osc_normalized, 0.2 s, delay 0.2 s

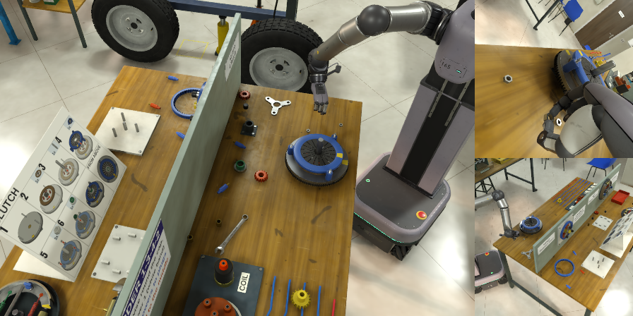R 385 -311 50, 3 3 -100, 67 74 5, 3, tips 15 27 90, 15 48 92, 5 37 53, -8 35 47. Base. Camera 1463 282 1244, -46 -43 -78, -69 73 0

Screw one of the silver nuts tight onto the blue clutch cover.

[-0.002, 0.004, 0.012, 0.000, 0.000, 0.000, 1.00, 0.000, 0.000, 0.000, 0.000, 0.000, 0.000, 0.000, 0.000, 0.000, 0.000, 0.000, 0.000, 0.000, 0.000, 0.000]
